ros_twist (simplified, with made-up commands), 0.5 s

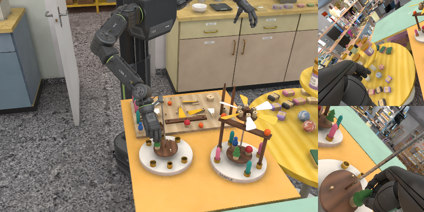R 583 -544 100, 9 -5 -99, 90 -42 10, 2, tips 11 31 103, 20 52 105, 5 41 102, -9 36 47, -18 35 43. L 548 149 401, 0 0 -100, -100 0 0, 81, tips 13 10 103, 18 -89 104, 3 -90 105, -11 -90 102, -24 -88 86. Base. Camera 1245 -1246 909, -56 61 -56, 74 67 -1

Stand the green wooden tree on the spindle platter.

right_twist: {linear: {x: -0.002, y: 0.001, z: -0.004}, angular: {x: 0.00, y: -0.08, z: 0.00}}
right_gripper: {position: 0.000}
right_thumb: {thumb_x: 0.000, thumb_y: 0.000, thumb_z: 0.000}
right_index: {index_x: 0.003, index_y: 0.011, index_z: 0.007}
right_middle: {middle_x: 0.000, middle_y: -0.004, middle_z: -0.003}
right_ring: {ring_x: 0.000, ring_y: 0.000, ring_z: 0.000}
right_little: {little_x: 0.000, little_y: 0.000, little_z: 0.000}
left_twist: {linear: {x: -0.001, y: 0.001, z: 0.000}, angular: {x: 0.00, y: 0.00, z: 0.00}}
left_gripper: {position: 0.081}
left_thumb: {thumb_x: 0.000, thumb_y: 0.000, thumb_z: 0.000}
left_index: {index_x: 0.000, index_y: 0.000, index_z: 0.000}
left_middle: {middle_x: 0.000, middle_y: 0.000, middle_z: 0.000}
left_ring: {ring_x: 0.000, ring_y: 0.000, ring_z: 0.000}
left_little: {little_x: 0.000, little_y: 0.000, little_z: 0.000}
cmd_vel: {linear: {x: 0.000, y: 0.000}, angular: {z: 0.000}}
